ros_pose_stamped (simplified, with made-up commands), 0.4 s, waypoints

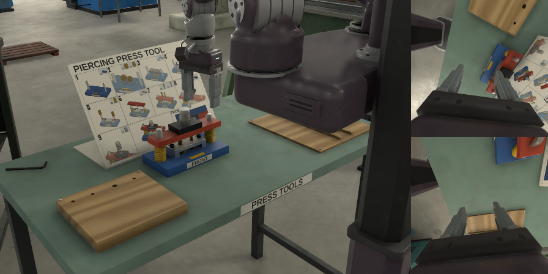R 324 -153 129, 0 1 -100, 100 -4 0, 60. L 344 84 196, 0 0 -100, 99 16 0, 70. Base. Camera -466 813 594, 67 -61 -42, -68 -73 -2
right_pose: {position: {x: 0.3238, y: -0.1528, z: 0.1293}, orientation: {x: -0.722, y: -0.692, z: -0.004, w: 0.002}}
right_gripper: {position: 0.0600}
left_pose: {position: {x: 0.3440, y: 0.0836, z: 0.1964}, orientation: {x: -0.648, y: -0.762, z: 0.000, w: 0.002}}
left_gripper: {position: 0.0698}
base: {forward: 0.0000, left: 0.0000, turn_left: 0.000}

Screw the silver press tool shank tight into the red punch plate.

finished: true
